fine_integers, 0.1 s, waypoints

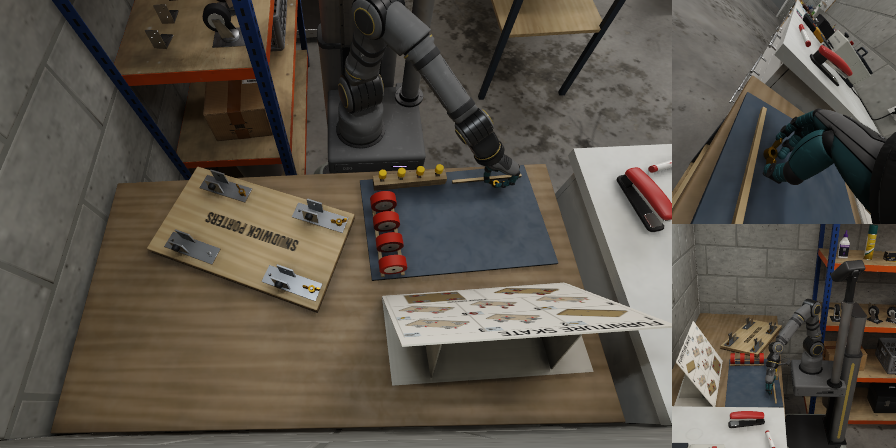R 318 337 34, 0 0 -100, 34 94 0, 24, tips 12 16 105, 20 63 106, 6 43 104. Base. Camera 842 -33 890, -44 -4 -90, 1 100 -5
31765,33723,3382,5385,30946,-28,2421,1241,1610,10451,2020,6289,10556,551,4292,10380,0,0,0

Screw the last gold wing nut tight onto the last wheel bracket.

33722,29701,4382,5386,30954,-27,808,1347,2482,10342,1920,5382,10403,499,4116,10324,9,-65,0
